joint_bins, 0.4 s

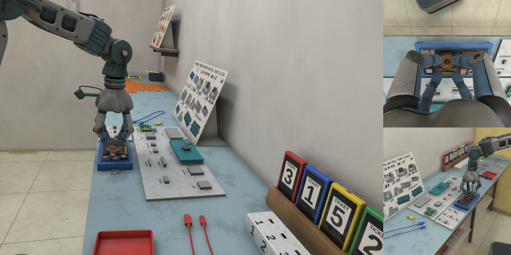R joints 69 -79 12 105 -1 63 -14, 474 -89 71, 0 0 -100, 91 41 0, 38, tips 0 -29 158, 28 0 158, 0 28 158, -28 0 158. Torso joints 430. Camera 178 -834 389, 60 74 -31, 80 -60 11

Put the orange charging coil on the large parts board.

129 127 132 133 128 118 128 60 128 128 128 128 128 128 128 128 128 128 128 128 128
